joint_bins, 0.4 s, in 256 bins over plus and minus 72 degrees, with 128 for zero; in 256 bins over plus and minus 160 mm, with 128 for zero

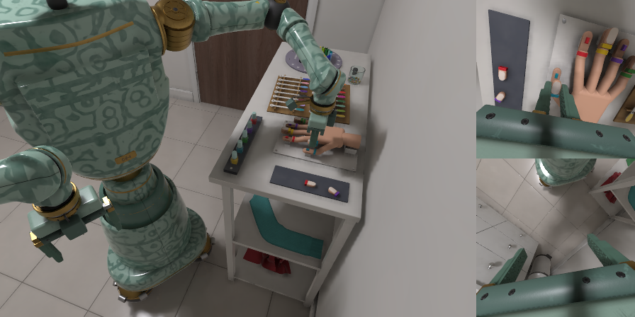R joints 102 43 -101 127 -123 98 -126, 380 -154 939, 0 0 -100, 0 100 0, 110. L joints 69 85 -76 102 110 -89 79, 400 500 876, 1 1 -100, -58 82 1, 16. Torso joints 303. Base. Camera 800 -72 1486, -56 40 -72, 58 81 0

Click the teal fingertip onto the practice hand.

128 128 128 128 128 128 128 255 127 128 128 128 127 130 127 19 128 128 128 128
